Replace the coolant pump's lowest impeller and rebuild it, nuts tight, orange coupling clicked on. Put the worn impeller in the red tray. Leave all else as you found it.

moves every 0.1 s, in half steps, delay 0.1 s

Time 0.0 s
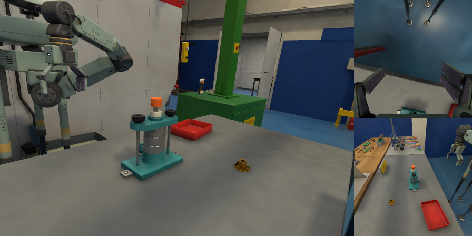C516 R406533415500600500547500588120e432502497

hold
R500494500
R500480500e500482500
R500464500e500464500
R500454500e500454500
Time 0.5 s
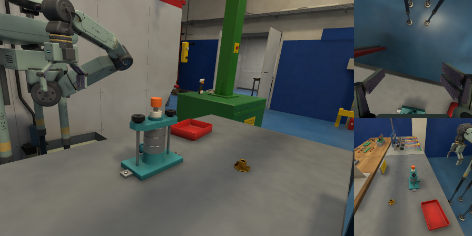C516 R406530415500600500547500588120e432501496

R500448500e499452497
R500452500e499456497
R500462500e500460500
R500478500e503470503
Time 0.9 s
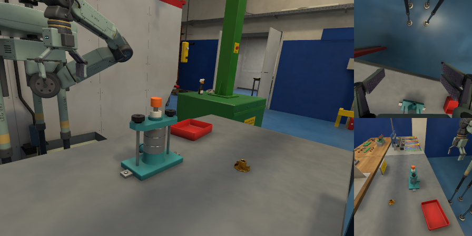C516 R406520415500600500547500588120e432491496

hold
hold
hold
hold
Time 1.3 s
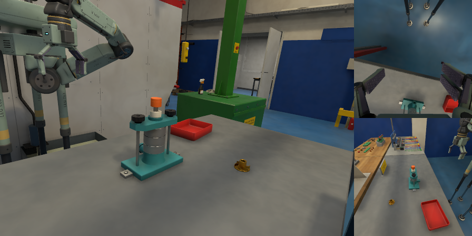C516 R406518415500600500547500588120e432487497

R501498498500500500460
R507498492500502500460
R515496482500504500460
R528494463500508500460
R540490449500512500460
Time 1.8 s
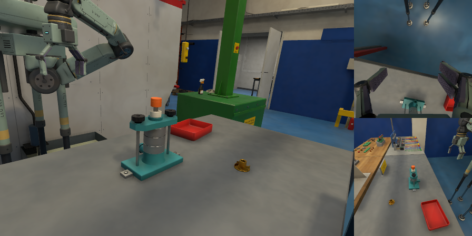C516 R409518413500600500549500587104e434487493

R548488439500516500460
R551486436500516500460e512494443
R551486436499516497460
R552486434499516497500
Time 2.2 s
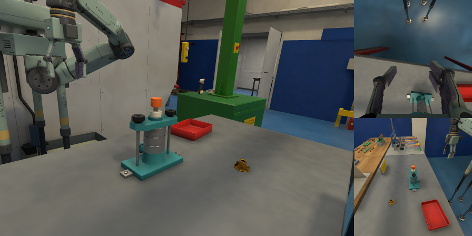C516 R418515401499600501557500582072e436487483

R549488437498514499500
R545490442498514499500
R535492457499510497500
R520494473499506497500
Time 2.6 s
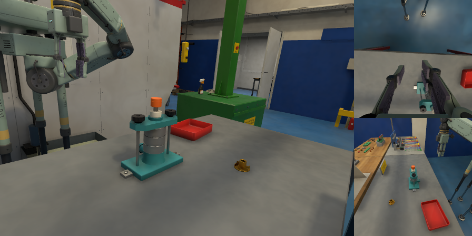C516 R428513388499600500566500575042e438487470

R509496486
hold
hold
hold
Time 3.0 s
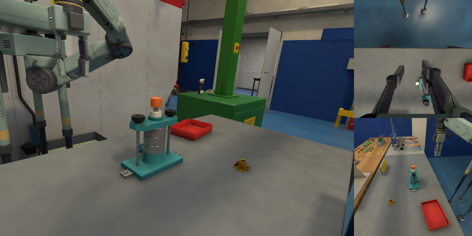C516 R431512384500600500568500573042e439487467

B503501500
B512503500
B524506500
B537509500
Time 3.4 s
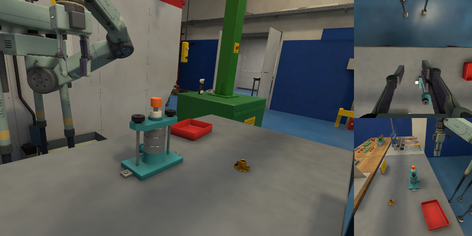C516 R433511384501600500568500573042e440487466

B548512500
B556515500
B560516500
B561516500
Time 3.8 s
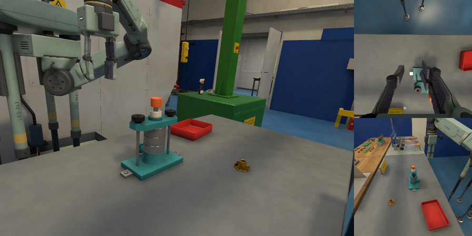C516 R455512378500600500568500573042e459487462

B561515500
R500500500 B558514500
B550513500
B541511500
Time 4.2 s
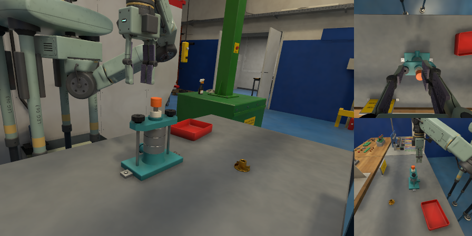C516 R480512372500600500568500573042e485487455

B530508500
B518504500
hold
hold
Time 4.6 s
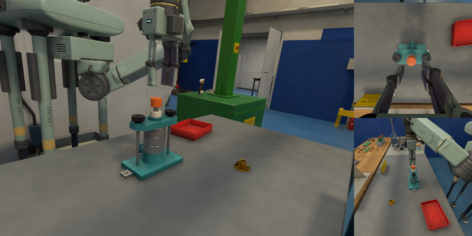C516 R492512369500600500568500573042e499487452

hold
hold
hold
hold
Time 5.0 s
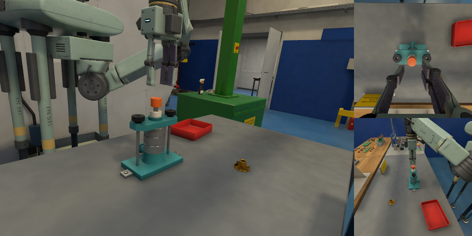C516 R491512369500600500568500573042e499487452

hold
R497510501
R494520500
R493530502
R493536502
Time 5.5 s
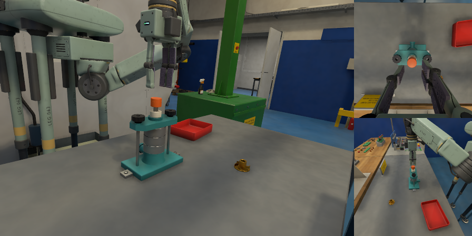C516 R490514369500600500568500573042e499488452

R496538501
R498534499
R500528500
R500524500
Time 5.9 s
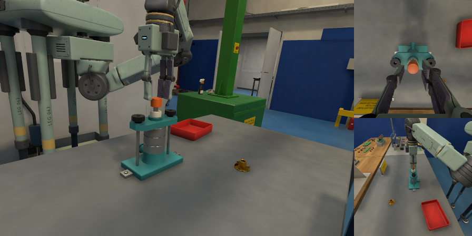C516 R489521369500600500568500573042e501492453

R500512500
hold
hold
R500500500500500500460
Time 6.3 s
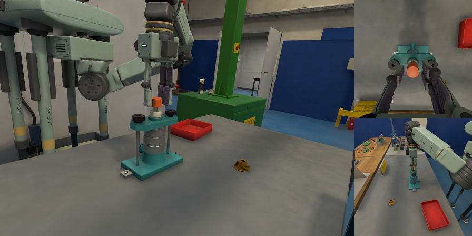C516 R489525370500600500568500573042e502493454

R500500500500500500460
R500500500500500500460
hold
hold
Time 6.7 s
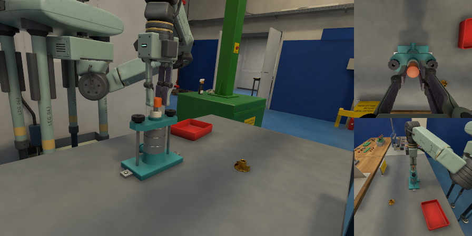C516 R489525369500600500568500573027e502493454

hold
hold
hold
hold
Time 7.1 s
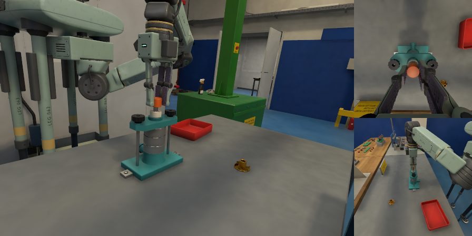C516 R489525369500600500568500573026e502493454

hold
hold
hold
R500492500
R500486500
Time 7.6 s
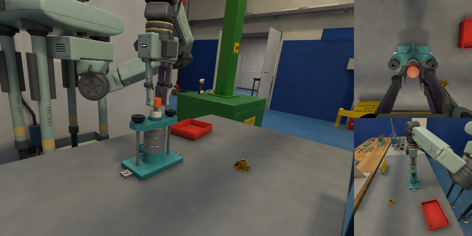C516 R489525369500600500568500573026e502493454

R500476500
R499466502
R499454502
R500448506498502499500
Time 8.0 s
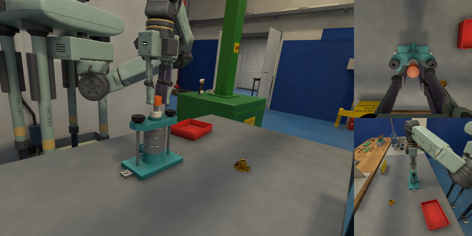C516 R489520370500600500568500573026e501491453

R499464521500506500500
R500478536500506500500
R498488552500508500500
R498500565502510501500
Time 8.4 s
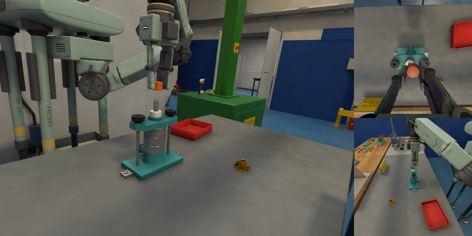C516 R489514377500600499571500570026e500490459

R498516582502512501500e495518579
R497528595502512501500e479508603
R496544599500514500500e475518610
R495562590502514501500e470522606
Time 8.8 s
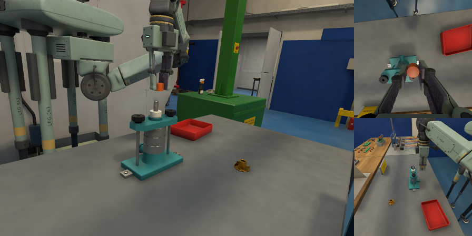C516 R488520396501600499578500563026e497494479

R497578571502514501500e477536587
R498590559502514501500e476536577
R499600544502516501500e477534568
R498606533500516500500e485546552
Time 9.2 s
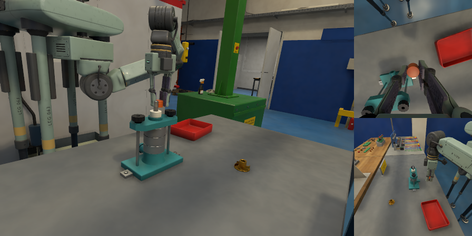C516 R488539409501600500584499554026e492501496

R499604519500514500500e499556532
R500600511500512500500e504556518
R501584504500508500500e504544512
R499562502500504500500
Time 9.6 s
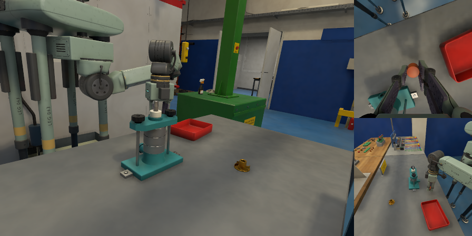C516 R488558412500600500588500547026e492510500

R499542502500502500500
R500524500
R500510500
hold
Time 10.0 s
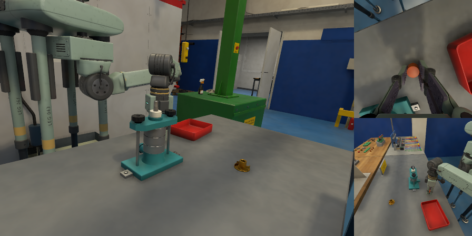C516 R488566412500600500589500546026e492516502

hold
R500502500500500500516
hold
hold
hold
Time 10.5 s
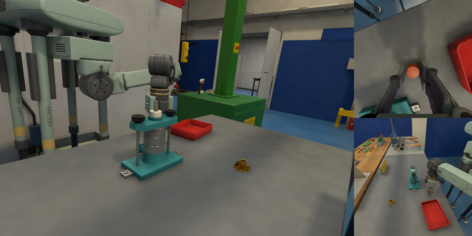C516 R488566412500600500589500546039e492516502

hold
hold
R500494500
R500482500
R500464500
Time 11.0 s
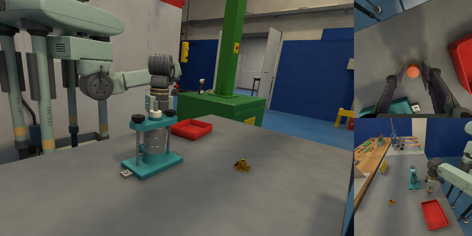C516 R488566412500600500589500546042e492516502

R501446498500502500500
R502426494500506500494
R503410491500510500500
R505400485500512500500
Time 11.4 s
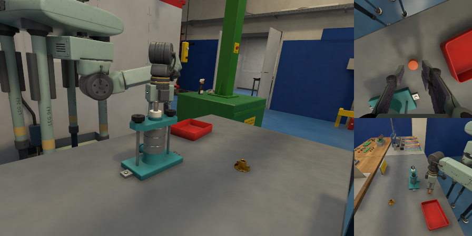C516 R488555412500600500590500544042e492511500

R507402475500514500500e507448458
R512410460502514501500e513448447
R518418445500512500500e517452436
R523430430500512500500e520456422
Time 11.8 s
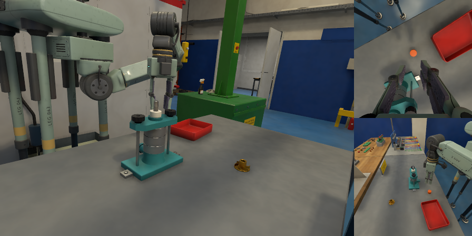C516 R490534406500600500594500535036e493500492

R528450419500514500500e521464412
R528470419500512500500
R524484428500510500500
R520500446498506499500
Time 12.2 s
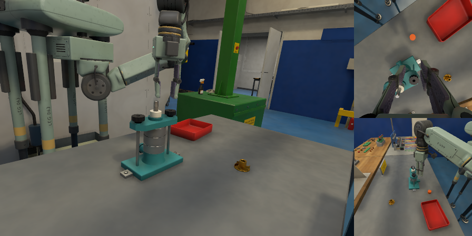C516 R495522390500600500596500526036e498493475

R516514455499506497500
R512528468499506497500
R506536483500504500500
R504536495500502500500
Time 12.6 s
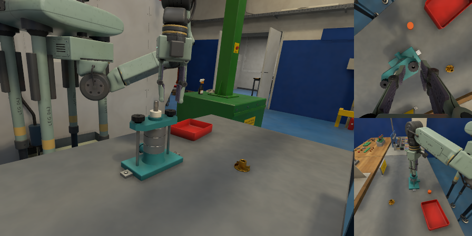C516 R498525380500600500598500522036e500493465

R501530498
R500520500
R500510500
hold
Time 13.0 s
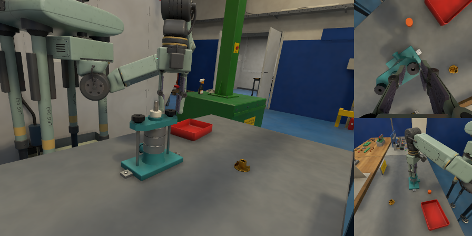C516 R499531379500600500598500521036e502496465

hold
R500500500500500500464
hold
hold
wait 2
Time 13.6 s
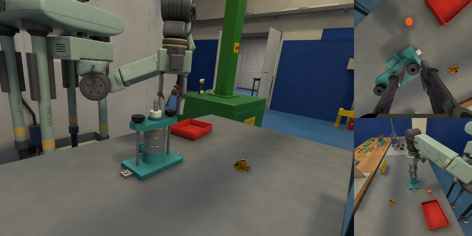C516 R499531379500600500598500521033e502497466

hold
hold
hold
hold
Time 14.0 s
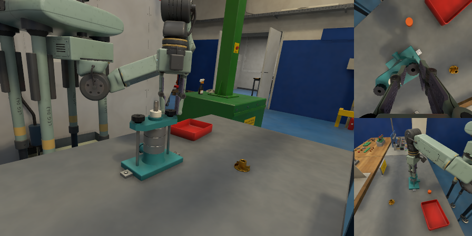C516 R499531379500600500598500521030e502497466

hold
hold
hold
hold
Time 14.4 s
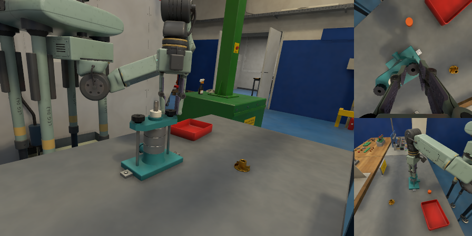C516 R499531379500600500598500521029e502497466

hold
R500498500500456500500e488476509
R500498500498412499500
R500498500498392499500
R500498500500392500500e490482505
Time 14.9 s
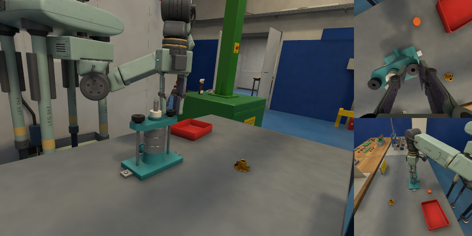C516 R498531379500600500587500549029e500492467

R500498500500392500500e500500500
R500498500500392500500e500500500
R500498500500392500500e503504499
R502498501500392500500
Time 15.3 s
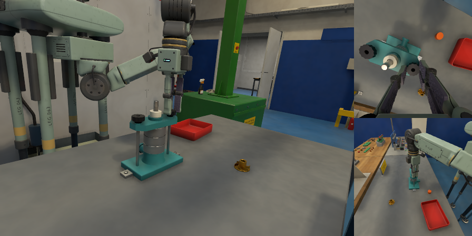C516 R498531379500600500525500597029e498490467

R500498500500392500500e499498502
R500498500500392500500e501502503
R500498500498394499500e501502503
R499498502498392499500e501502503
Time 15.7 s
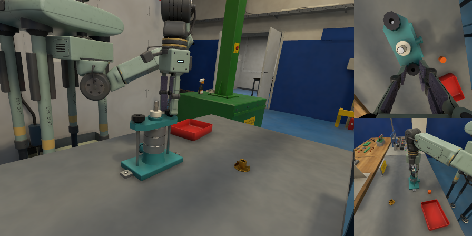C516 R499531379500600500449500586029e498490467

R499498502498392499500e499498504
R499498502498392499500e501504503
R499498502498392499500e499500502
R499498502500394500500e499500502
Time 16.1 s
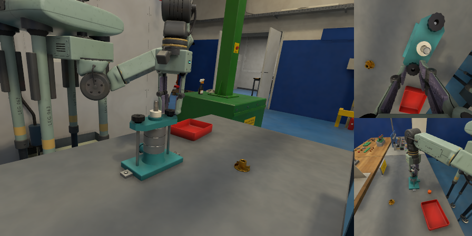C516 R499531379500600500403500523029e499490467

R499498502500392500500e500502500
R499498502500392500500e497498501
R499498502500392500500e502504501
R500498500500390500500e497494501
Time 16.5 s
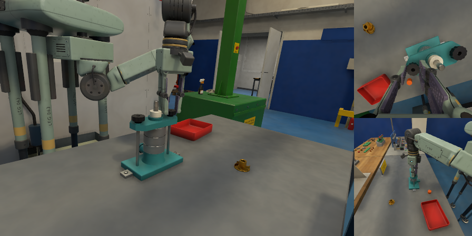C516 R499531379500600500420500440029e498490468

R500498500500390500500e497496501
R500498500500392500500e497496501
R500498500500390500500e500500500
R500498500500390500500e502502501
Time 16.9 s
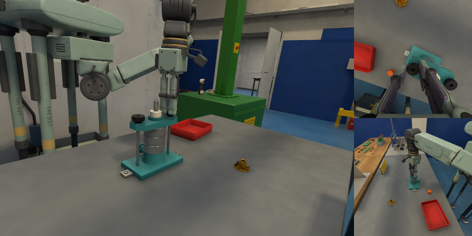C516 R499531379500600500477500403029e498489468

R500498500500392500500e500498500
R500498500500392500500e503504499
R500498500500392500500e495492502
R500498500500400500500
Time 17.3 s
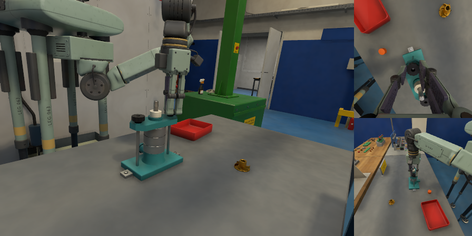C516 R499531379500600500562500422029e498489468

R500498500500438500500
R500498500500476500500
hold
hold
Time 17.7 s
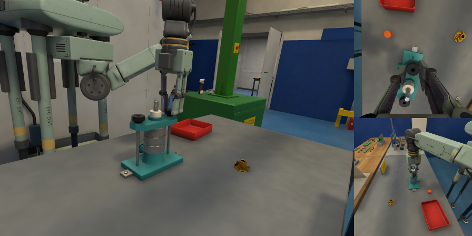C516 R499531380500600500587500450029e496485468

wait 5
R500496500500500500510
R500496500500500500507
hold
hold
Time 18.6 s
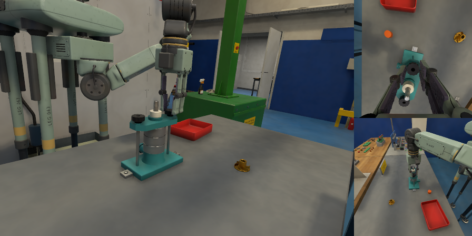C516 R499531379500600500587500451034e496485468

R500502500500526500500
R500502500500570500500
R498500499500602500500e529550489
R498500499500612500500
